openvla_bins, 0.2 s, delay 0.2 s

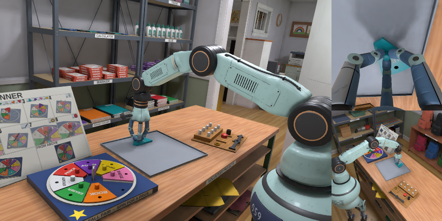R -123 126 1234, -10 96 27, -17 -28 95, 9, tips 0 -13 146, 11 6 147, -11 6 147. Base. Camera 502, 10 -96 -27

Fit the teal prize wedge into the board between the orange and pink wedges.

127 123 107 125 147 133 0 128 128 128 128 128 128 128 128 128 128 128 128
